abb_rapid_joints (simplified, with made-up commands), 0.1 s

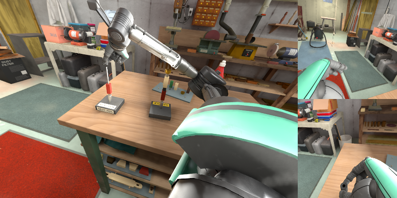R joints 87 72 -53 116 50 -94 115, 551 -355 1168, 60 23 -77, 35 -94 -1, 4, tips 16 33 124, 16 60 126, 6 44 67, -10 41 60, -21 40 54. L joints 86 47 -42 134 55 -91 108, 448 54 1235, 38 -65 -66, -91 -38 -15, 96, tips 15 12 123, 21 -106 124, 4 -106 125, -13 -107 122, -28 -104 102. Torso joints 249. Base. Head -52 30. Camera 109 -71 1320, 47 -68 -56, -78 -62 9
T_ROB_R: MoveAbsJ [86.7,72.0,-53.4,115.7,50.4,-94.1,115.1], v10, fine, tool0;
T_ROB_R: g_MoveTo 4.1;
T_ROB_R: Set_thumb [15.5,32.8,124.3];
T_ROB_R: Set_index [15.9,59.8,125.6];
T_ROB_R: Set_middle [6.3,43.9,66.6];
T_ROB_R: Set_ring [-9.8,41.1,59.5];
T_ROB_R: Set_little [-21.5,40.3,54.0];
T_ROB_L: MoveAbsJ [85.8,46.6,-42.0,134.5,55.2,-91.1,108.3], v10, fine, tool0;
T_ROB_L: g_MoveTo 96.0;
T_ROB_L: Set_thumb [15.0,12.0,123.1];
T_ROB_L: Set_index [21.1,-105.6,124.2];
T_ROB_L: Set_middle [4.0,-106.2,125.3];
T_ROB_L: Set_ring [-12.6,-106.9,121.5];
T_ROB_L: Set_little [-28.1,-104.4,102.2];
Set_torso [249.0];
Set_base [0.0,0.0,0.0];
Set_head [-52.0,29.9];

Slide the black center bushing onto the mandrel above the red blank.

T_ROB_R: MoveAbsJ [85.8,72.5,-53.6,116.1,50.1,-93.3,115.6], v50, fine, tool0;
T_ROB_R: g_MoveTo 0.5;
T_ROB_R: Set_thumb [15.7,39.3,122.3];
T_ROB_R: Set_index [16.8,53.7,123.8];
T_ROB_R: Set_middle [6.3,43.9,66.4];
T_ROB_R: Set_ring [-10.0,40.8,59.9];
T_ROB_R: Set_little [-20.5,40.5,54.3];
Set_base [0.1,0.2,0.0];
Set_head [-51.9,29.9];
